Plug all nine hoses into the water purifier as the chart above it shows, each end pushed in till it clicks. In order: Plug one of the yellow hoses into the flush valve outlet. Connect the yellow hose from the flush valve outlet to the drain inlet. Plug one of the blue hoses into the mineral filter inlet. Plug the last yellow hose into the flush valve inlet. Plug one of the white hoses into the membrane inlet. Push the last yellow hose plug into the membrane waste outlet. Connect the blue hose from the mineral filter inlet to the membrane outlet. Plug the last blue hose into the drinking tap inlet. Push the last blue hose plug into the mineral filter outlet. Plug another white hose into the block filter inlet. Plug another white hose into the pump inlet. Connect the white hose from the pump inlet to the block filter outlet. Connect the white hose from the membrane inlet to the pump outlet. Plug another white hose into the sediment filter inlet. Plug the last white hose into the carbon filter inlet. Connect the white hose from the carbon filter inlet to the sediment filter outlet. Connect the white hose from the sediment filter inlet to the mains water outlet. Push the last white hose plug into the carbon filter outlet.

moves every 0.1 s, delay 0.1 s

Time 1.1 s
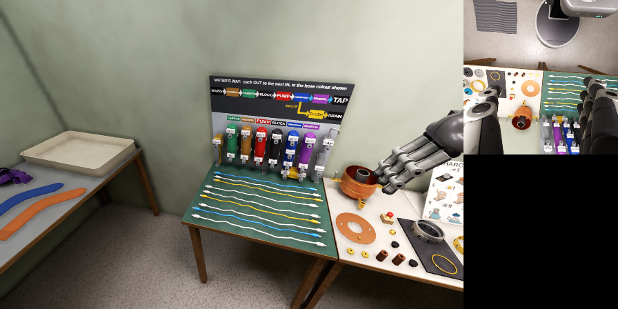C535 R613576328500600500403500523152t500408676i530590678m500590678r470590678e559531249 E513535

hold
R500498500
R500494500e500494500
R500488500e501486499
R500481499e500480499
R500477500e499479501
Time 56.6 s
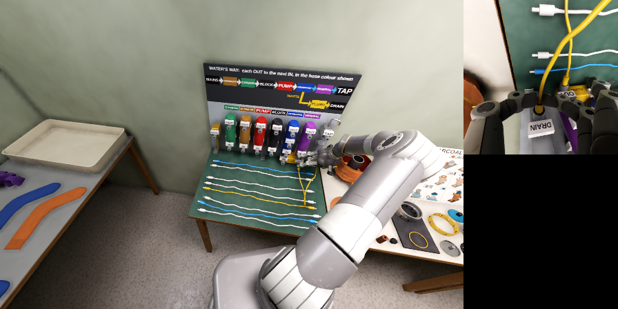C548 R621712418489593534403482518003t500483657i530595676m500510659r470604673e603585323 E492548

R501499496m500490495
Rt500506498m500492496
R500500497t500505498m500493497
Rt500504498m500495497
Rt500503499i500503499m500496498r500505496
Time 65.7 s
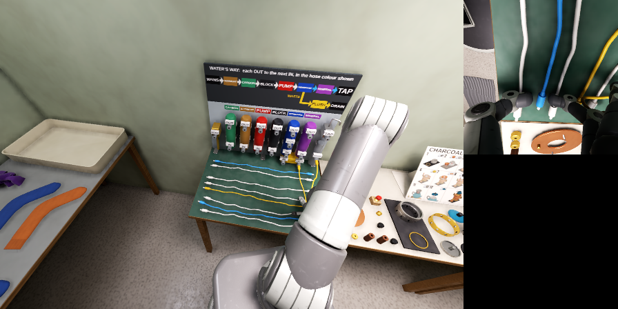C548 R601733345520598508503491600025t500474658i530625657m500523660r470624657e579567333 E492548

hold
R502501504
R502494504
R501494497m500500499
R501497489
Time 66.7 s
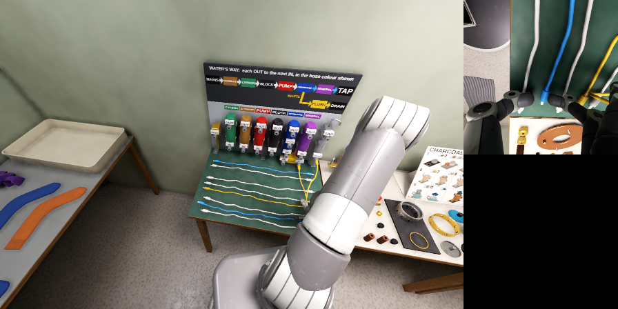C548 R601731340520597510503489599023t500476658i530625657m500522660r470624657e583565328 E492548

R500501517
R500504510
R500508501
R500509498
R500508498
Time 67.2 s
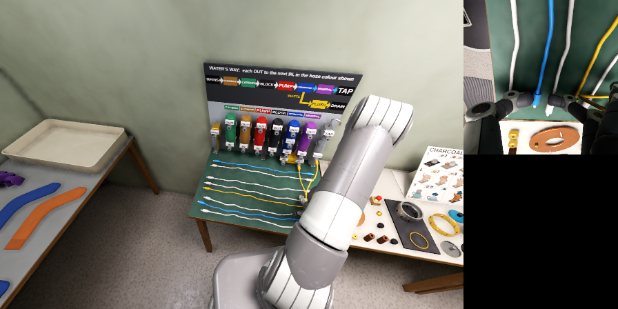C548 R601733345520598510503490599024t500475658i530625657m500523660r470624657e580567331 E492548

R500507499e509506498
hold
R500506500m500499501
Rt500498502
hold
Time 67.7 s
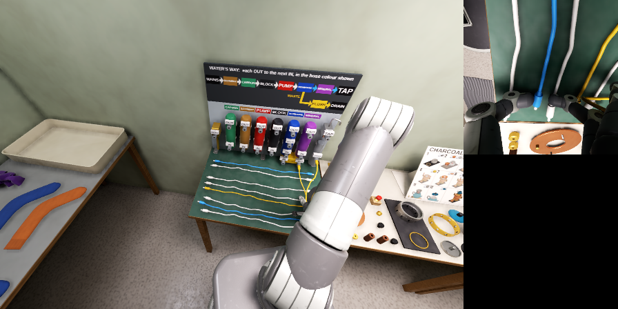C548 R601733345520598509503490599024t500476656i530625657m500523659r470624657e580567332 E492548

Rt500498503
hold
R500502499t500498503
R500498499t500498503
R499497498m500499501
R498498497m500499501
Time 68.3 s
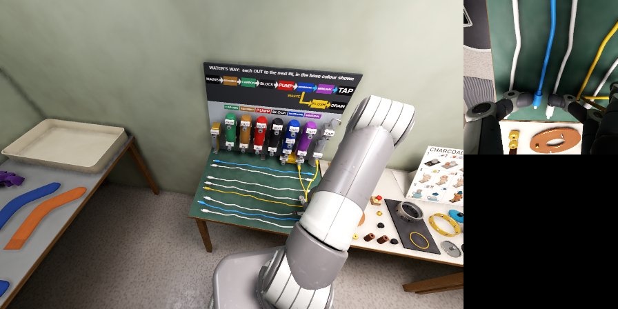C548 R601732345520598509503490599024t500475659i530625657m500523660r470624657e580567331 E492548

R498500497
R498501499m500500499
R498504500
R499508500t500500499
R499508500
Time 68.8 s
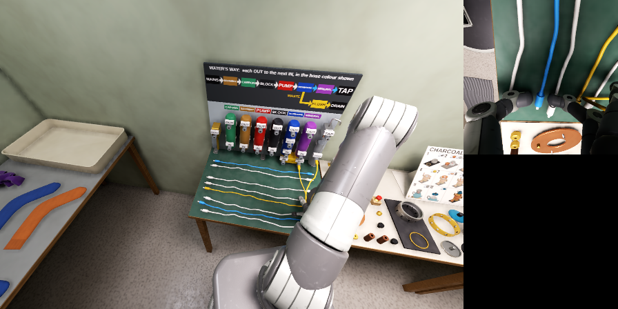C548 R600733344520598510503490599024t500475659i530625657m500522660r470624657e581567331 E492548

R499507501
Rt500499502
hold
hold
Rt500504502m500496501
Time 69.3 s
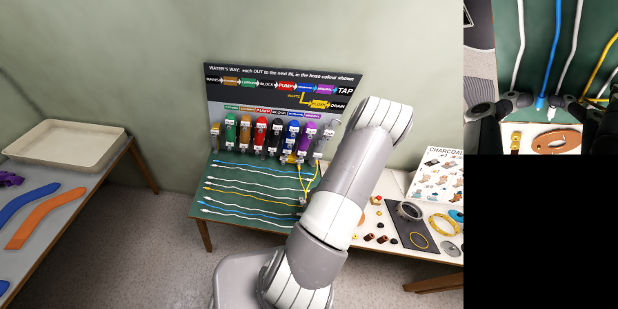C548 R600733344520598509502491600023t500476657i530625657m500522660r470624657e580567332 E492548

Rt500504501
Rt500504501m500495500
Rm500494500
Rt500503501
Rt500503501m500495500
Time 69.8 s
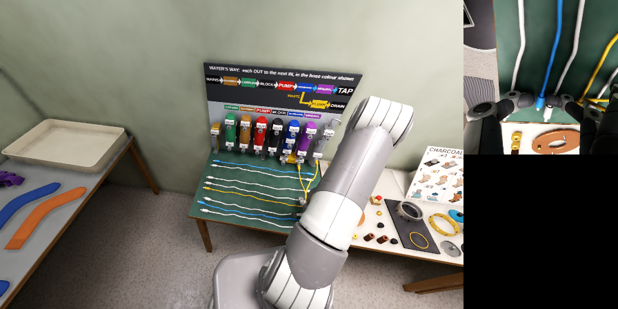C548 R600733344520598509502491600016t500478657i530625657m500517660r470624657e580567332 E492548

Rt500498501m500494500
Rt500498501
Rm500494500
R500506501t500506499i500498502m500491495r500498502
Rt500515494i500494505m500480487r500493506
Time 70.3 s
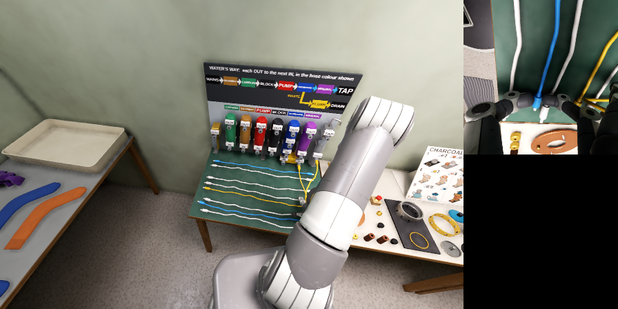C548 R600733344520598509502490599011t500476657i530625657m500511660r470624657e580567332 E492548

Rt500522489i500493506m500472478
R499504501i500492506m500472479r500492506
R499500498t500521490i500492506m500472480r500492506
R499495494i500492506r500492506
R500489491t500521489i500492506m500470479r500492505
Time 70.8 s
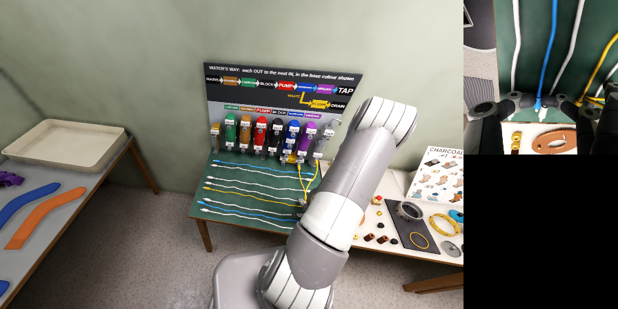C548 R600733343520598509502490599006t500481657i530616664m500510659r470614666e581567331 E492548

R500485490i500492505r500492505
R500487492t500517491i500492505m500474483r500492505
R500491496t500514493i500492505m500478487r500492505
R500496498t500511495i500492505m500483491r500492504
Ri500491504r500493503
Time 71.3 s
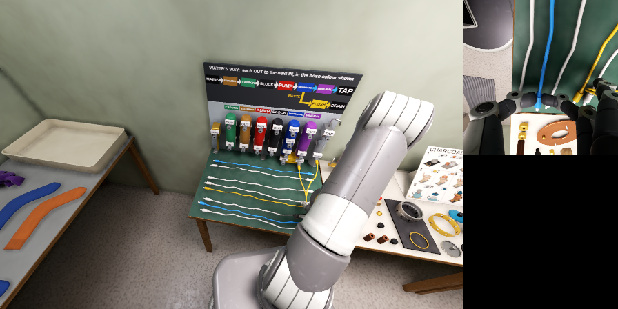C548 R600727339520598510503489599006t500481658i530604672m500510660r470602674e580561325 E492548

Ri500493503
Ri500495502r500496502
Ri500514492r500513493
Ri500519489r500519489
Ri500519488r500519488
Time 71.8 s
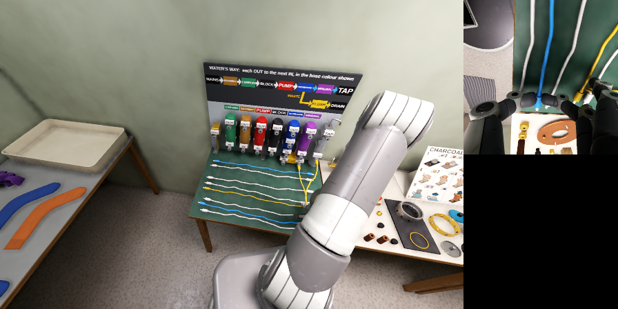C548 R600727339520598510503489599006t500481658i530603672m500510661r470602673e580561325 E492548

Ri500517488r500518487
Ri500513490r500514489
Ri500509493r500509492
hold
Rr500502498
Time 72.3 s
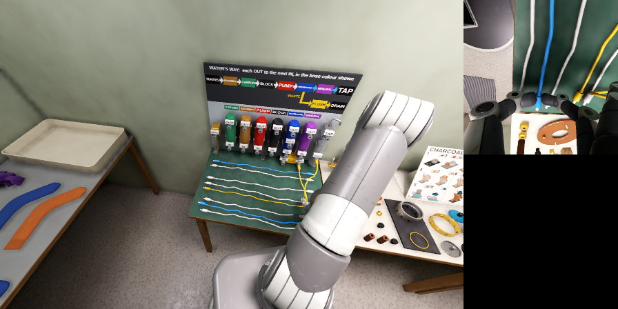C548 R600727339520598510503489599006t500481658i530625657m500510661r470624658e580561325 E492548

hold
hold
R500490492
R500479487500498500500
R499471500501491500500
R499468519501485501500
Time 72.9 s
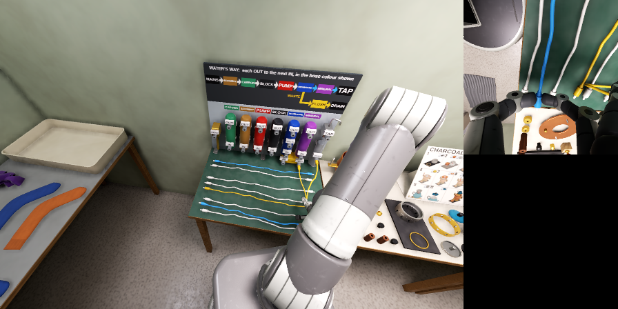C548 R600721336520597511499489599006t500481658i530626656m500510661r470624657e579556322 E492548

R499473529500483501500
R500481531500482500500
R500489532500482500500
R500493532501482501500
R499495532501482501500
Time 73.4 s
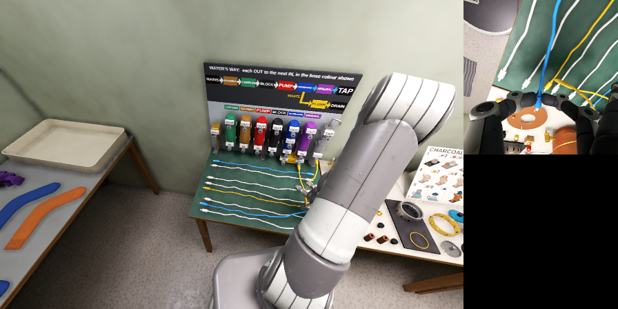C548 R599709352514597517467488594006t500481658i530626656m500510661r470624657e571548316 E492548

R500496531501482501500
R499498531501482501500
R499499531501483501500
R500499531501483501500
R500499531501482501500
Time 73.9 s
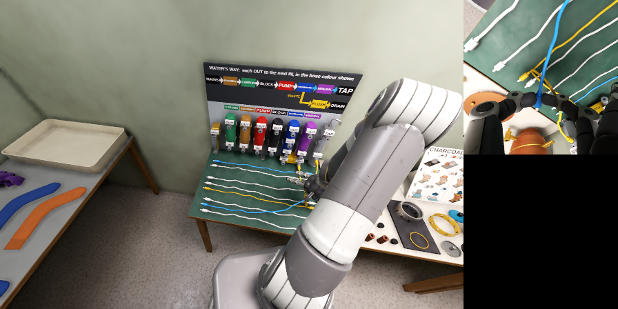C548 R599708370506597522437487577006t500481658i530626656m500510661r470624657e575550317 E492548

R500499530501482501500
R500499530501482501500e513511505
R500500531501482501500e512513507
R500500532501483501500e514515506
R500500531501483501500
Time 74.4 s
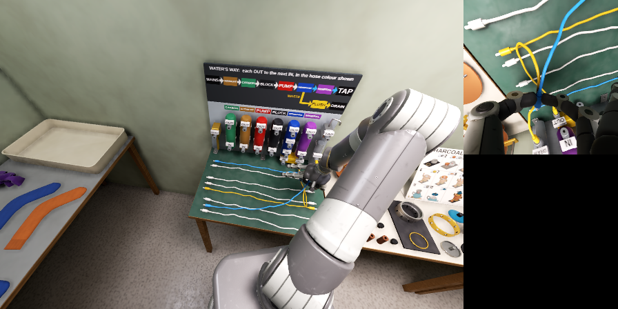C548 R598708387496597523415485550006t500481658i530626656m500510661r470624657e583557319 E492548

R500500530501482501500
R500500531501482501500
R500500531501483501500
R500501532500483501500
R501502533500484501500
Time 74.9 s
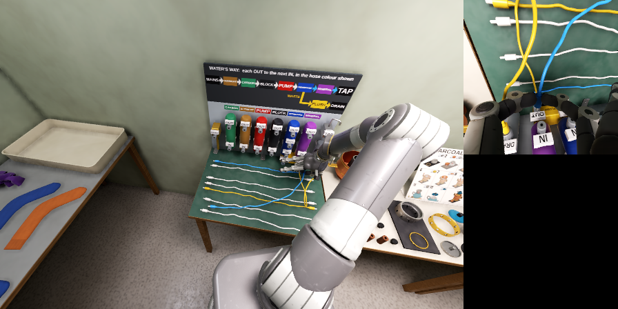C548 R598708404487597521403483519006t500481658i530626656m500510661r470624657e590567323 E492548

R502504528501490500500
R502505520
R502503511
R501502505500500500500
R500501502
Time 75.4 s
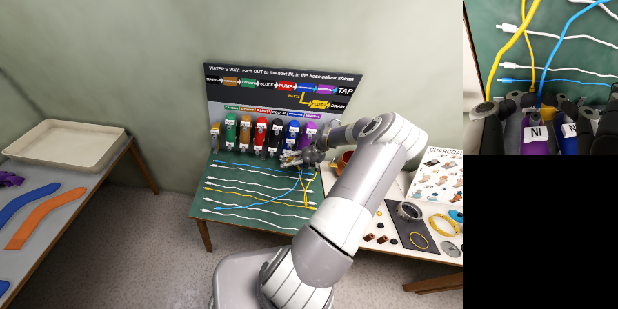C548 R599710415484597519402483507006t500481658i530626656m500510661r470624657e592577330 E492548

hold
hold
hold
hold
R501498504
R502497508501501500500
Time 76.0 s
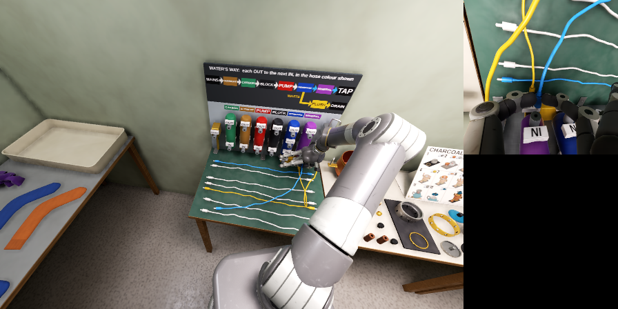C548 R599710416484597519402483506006t500481658i530626656m500510661r470624657e592578330 E492548

R502498509
R501500507
R500501505
R500502504
R500502503
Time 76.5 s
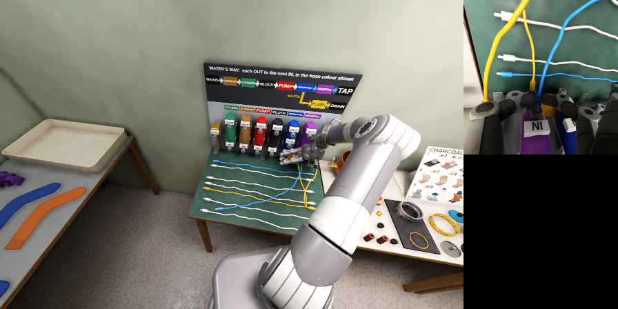C548 R600710420484597520402482507006t500481659i530626656m500510661r470624657e592580332 E492548

R500502502
R501500502
R501499502
R500499502
hold
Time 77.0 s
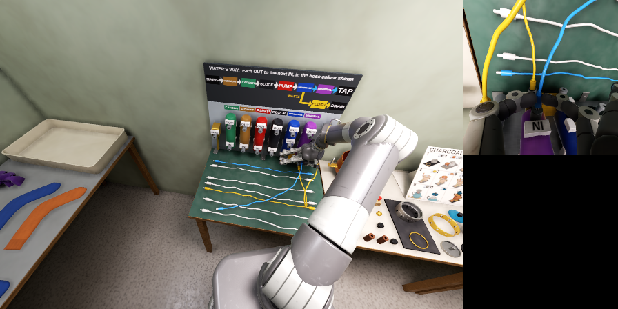C548 R600710421484597520402482507006t500481658i530626656m500510661r470624657e592581333 E492548

hold
R500499502
R501499503
R501499505
R500498506
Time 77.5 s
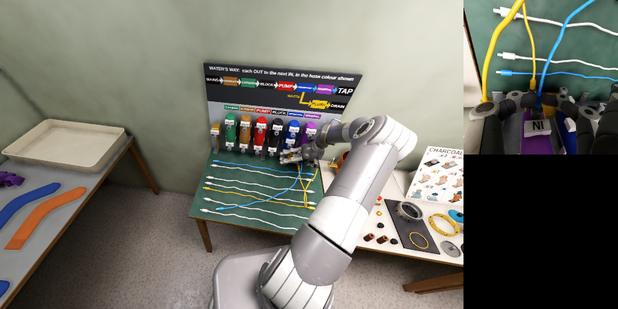C548 R600710421484597520402482507006t500481658i530626656m500511661r470624657e592581333 E492548

R500498507
R500498508
hold
hold
hold
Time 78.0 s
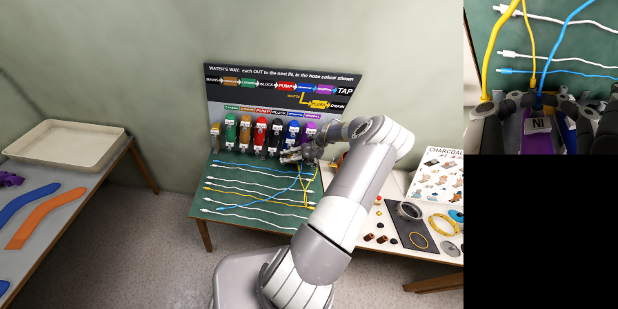C548 R600710423484597520402482508006t500481659i530626656m500510661r470624657e591582334 E492548

R500499503t500506497m500491495r500501499
R500500500501500499500t500500501m500499500r500501500
R500502497504503499500t500498500m500501500
R499504495506506499500t500497500m500502500
R499505494508508500500t500496499m500503499
R499507493508508500500t500493499m500510499
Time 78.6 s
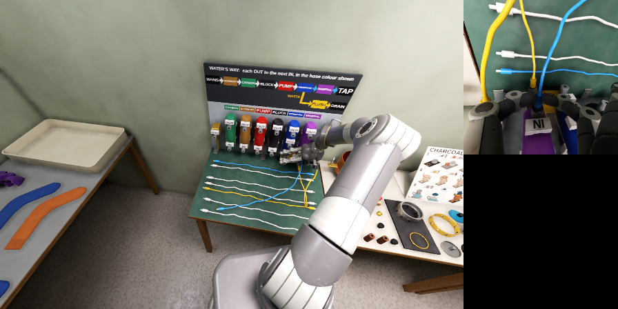C548 R600710422487596526402483511010t500479659i530626656m500513661r470624657e592579331 E492548

R500504495505505500500i500499501m500510499
Rt500499499m500507499
Rt500503500m500501500
hold
Rt500507500m500496500
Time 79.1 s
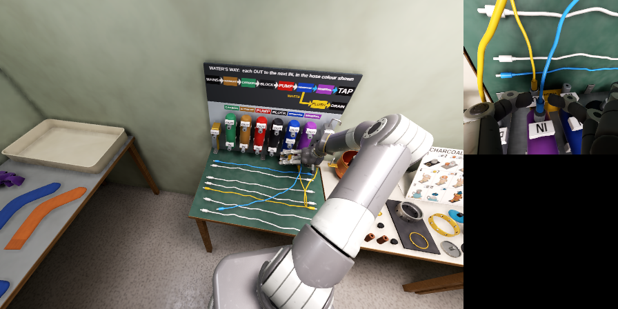C548 R600712420489593534403482517025t500474658i530625656m500522660r470625657e594577328 E492548

Rm500495500
Rm500495500
Rt500503500m500495500
Rt500503500m500495500
Rt500503500m500496500
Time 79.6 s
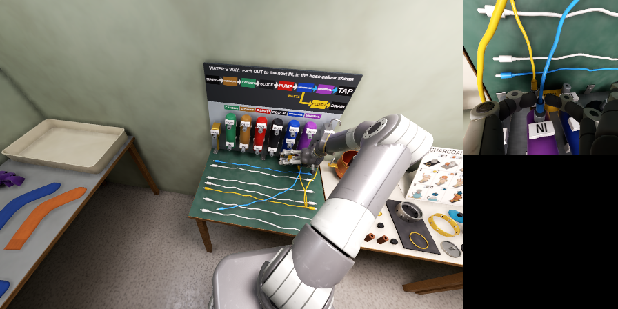C548 R600712420489593534403482517012t500481658i530625656m500516660r470625657e594577328 E492548

Rt500504500
Rt500504497i500497502m500491495r500497503
Rt500506495i500493506m500487492r500493506
Rt500504496i500493506m500490494r500493506
Rt500505498i500492506m500491496r500492506
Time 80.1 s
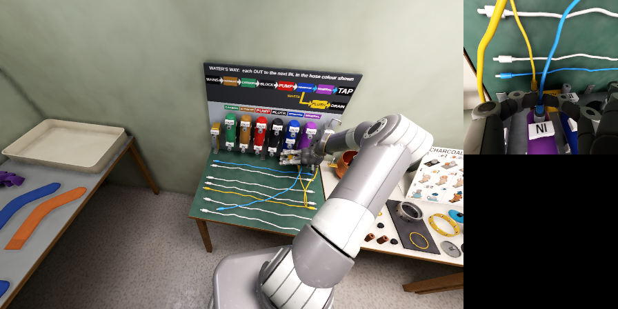C548 R600712420489593534403482517004t500484657i530621660m500511659r470620661e594577328 E492548

R500499502i500492506m500492497r500492506
R500498505t500504498i500492506r500492506
R500497508t500505498i500492505r500492505
R501497512i500492505r500492505
R501496515i500492505r500492505
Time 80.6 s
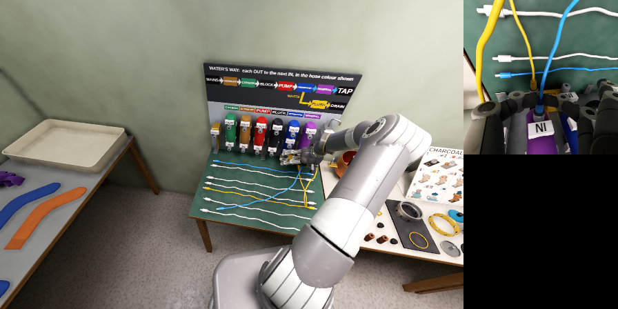C548 R600712421488594534403482518004t500484657i530608669m500511659r470608669e594578329 E492548

R502496518i500492505r500492505
R501496518i500493504m500491496r500493503
R501494520r500496502
R501494521t500506497r500497501
R501494519t500507497i500498501m500490495r500495502
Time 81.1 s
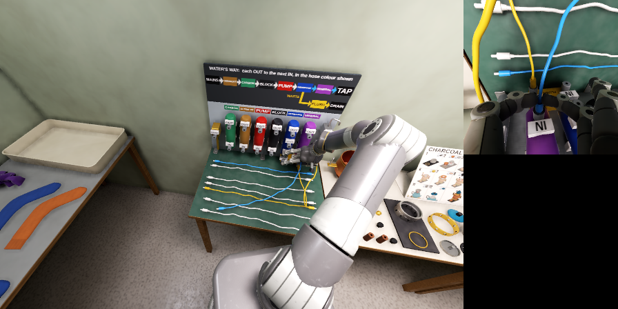C548 R600711423488594533403481518005t500483657i530599675m500511659r470601674e593579331 E492548

R501496510t500508497
R501498502m500489495r500494503
R501499498
R501500496i500499500m500491495
Rt500507497m500492496
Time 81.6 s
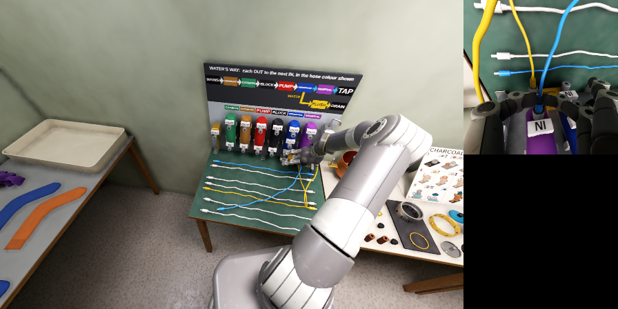C548 R600711421489593535403482518003t500483658i530597676m500510660r470599674e594578328 E492548

R500500497t500505498i500499500m500494497
Ri500499500m500496498r500496502
Rt500504498i500503499r500499500
Rt500503499i500507496m500497499r500504498
R500501498i500511494m500497499r500507496
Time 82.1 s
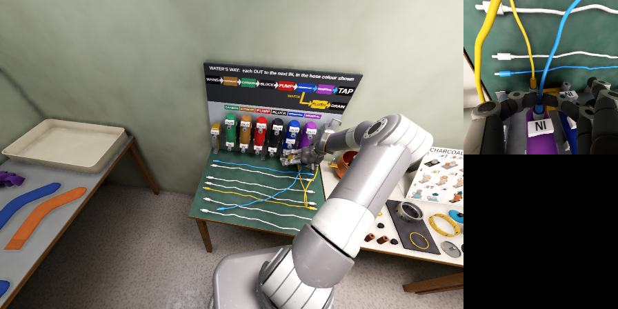C548 R600711421489593534403482517004t500484658i530598675m500511660r470600674e594577328 E492548

Rt500502499i500510494m500498499
Rt500500499i500511494m500501499r500510494
Rt500495500i500513491m500507499r500514491
Rt500492500i500515489m500510500r500517488
Rt500492500i500512491m500510500
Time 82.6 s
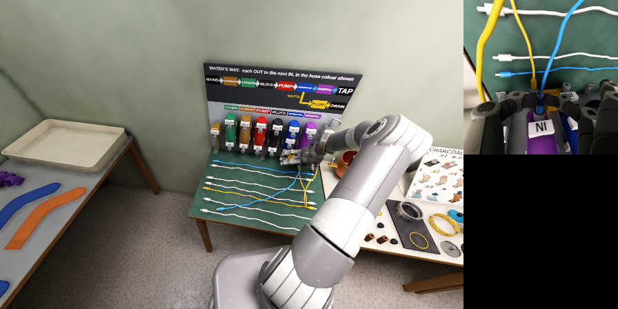C548 R600712420489593534403482517010t500482658i530615665m500515660r470616664e594577328 E492548

Rm500506500
Rr500503497
Rr500503497
R500498499r500503497
R498489494500499500500r500504496
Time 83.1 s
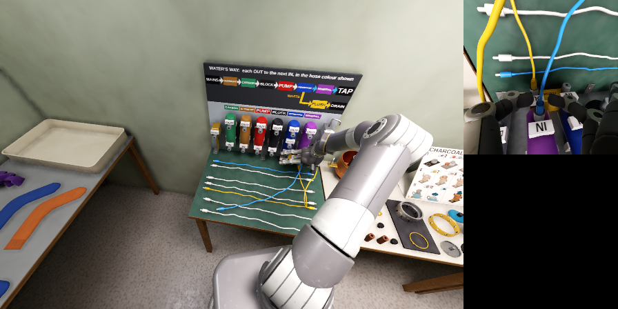C548 R600712420489593534403482517024t500475658i530624657m500522660r470622660e594577328 E492548

R494479488499497500500
R482475486499491499500
R470478487499485499500
R461485489498482500500
R457492490498482500500
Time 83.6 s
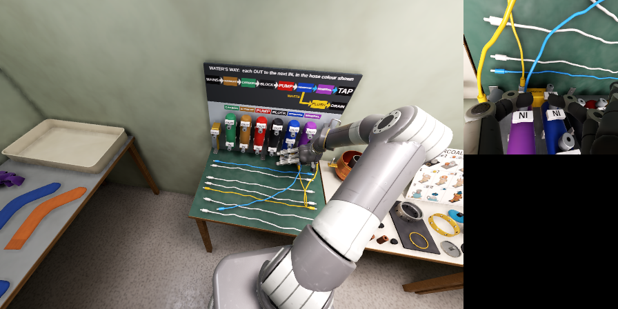C548 R590701414485594531401483501024t500475658i530625657m500523660r470622659e592568323 E492548

R455497490499482499500
R453500491499482499500
R451502491498482500500
R451504491498483500500e485498511
R451505491499483499500
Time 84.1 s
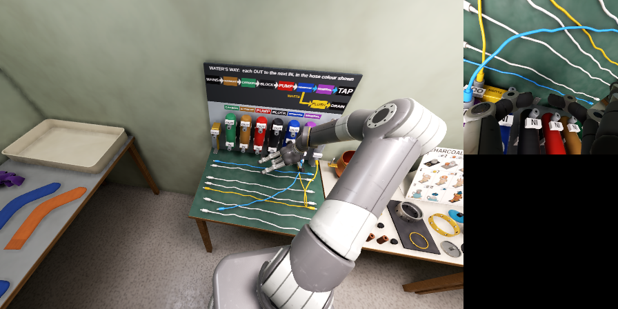C548 R564700409477595521407484468024t500475658i530625657m500523660r470622659e587565324 E492548

R450505491499483499500
R450506491499483499500
R451507492499482499500
R451508492499482499500
R450508491499483499500
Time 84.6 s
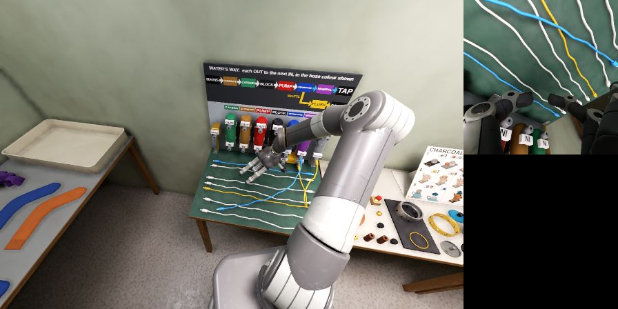C548 R539703404474596513420486442024t500475658i530625657m500523660r470622659e577565331 E492548

R450507491500483499500
R450507491500483499500
R450507491500483499500
R451507492500483498500
R451508492500483498500
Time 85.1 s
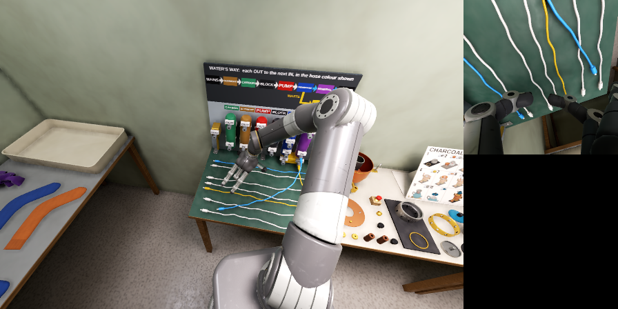C548 R509708399474596502446487417024t500475658i530625657m500523660r470622659e565568340 E492548

R450508491500483499500
R451507492500483499500
R451507491500483499500
R450507492500483499500
R452508492501484499500
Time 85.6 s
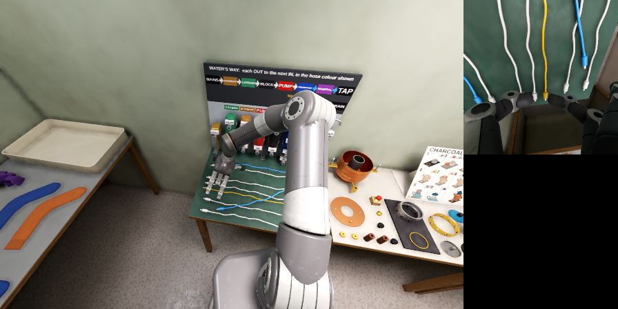C548 R482712394477597494476488404024t500475658i530625657m500523660r470622659e549574349 E492548

R463506494501488499500
R476503495500492499500
R488501498500496500500
R495501499
hold
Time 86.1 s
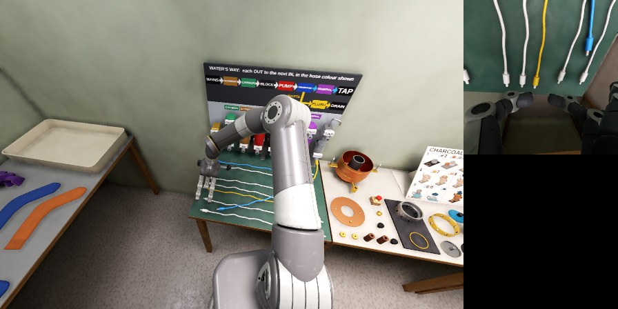C548 R467715391480598491492489401024t500475658i530625657m500523660r470622659e537579353 E492548

R500500500500499500500
hold
hold
R506513498500495500500
R513527496500490500500
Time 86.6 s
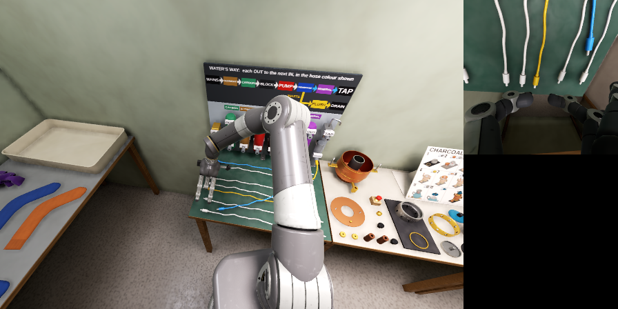C548 R467715391480598490494489401024t500475658i530625657m500523660r470622659e537579353 E492548

R514533496500490500500
R511531496500492501500
R505524497
R499516500501499500500
R492508502
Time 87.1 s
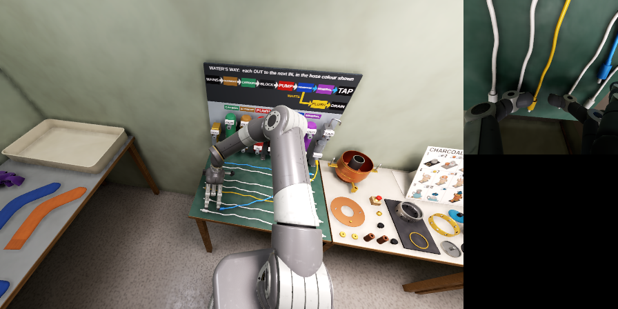C548 R472731389481597487508489401024t500475658i530625657m500523660r470622659e539590357 E492548

R487504502
R487507502
R489511502
R493510500
R496508498t500498503
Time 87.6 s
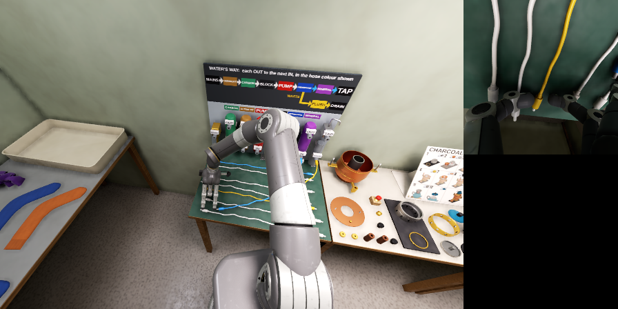C548 R467733391481598490508491401022t500477656i530625657m500523660r470622659e534593359 E492548

R497507498t500497503
Rt500496504
hold
Rt500495504
Rt500495504
Rt500494505
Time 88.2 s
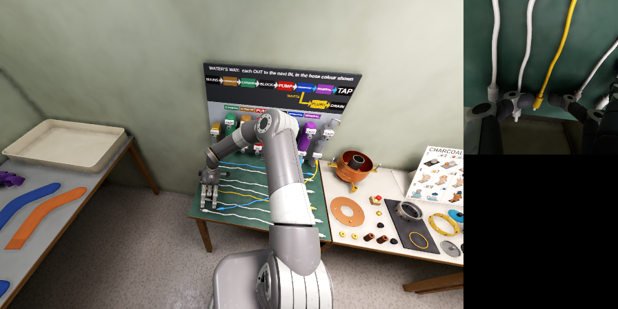C548 R466733391481598491508492401022t500477656i530625657m500523660r470622659e533593359 E492548

hold
Rt500501503m500496500r500503497
Rt500504501m500495500
Rt500504501m500495500
Rt500503501m500495500r500503497
Rt500503501m500495500
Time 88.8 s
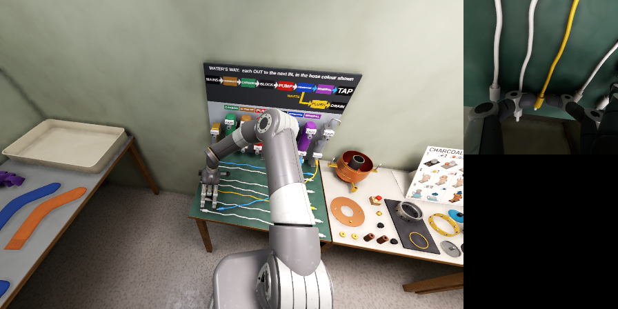C548 R466733392481598491508492401014t500480657i530625657m500518660r470621660e533593359 E492548

Rt500503501m500495500
Rt500502499i500499501m500494497
Rt500510495i500494505m500482490r500501499
Rt500517490i500493506m500472481r500497502
Rt500520488i500492506m500471479r500494505
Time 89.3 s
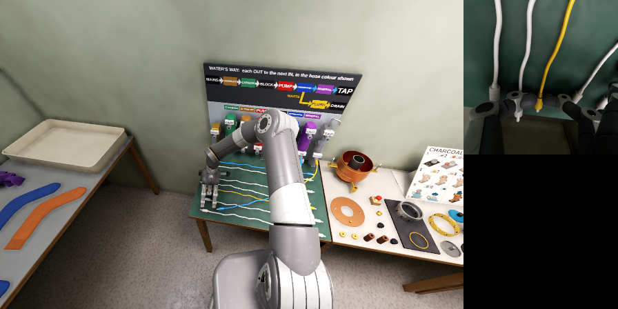C548 R466733392481598491508492401007t500482657i530621660m500512658r470619662e533593359 E492548

Ri500492506r500493505
R499503495i500492506m500471480r500495503
R499498495t500520489i500492505r500496503
R499492497i500492505r500493504
R499486499t500521488i500492505m500470479
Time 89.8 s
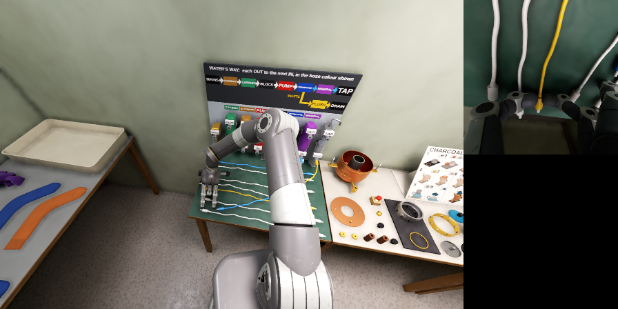C548 R466732391481598489508491401006t500483657i530609669m500512659r470610669e534593358 E492548

R500485499t500518490i500492505m500473482
R500489499t500514492i500492504m500478486r500492504
R500495500t500511494i500491504m500482490r500491504
R500498501t500510494i500492504m500484491
Ri500494503r500495502
